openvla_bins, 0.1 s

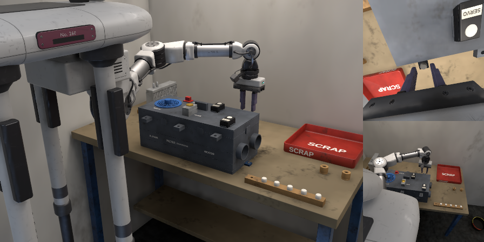R 261 -55 1502, 2 93 36, -81 -20 56, 34. Base. Camera 670, -2 -93 -37

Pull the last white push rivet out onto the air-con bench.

128 131 130 128 128 128 79 128 128 128
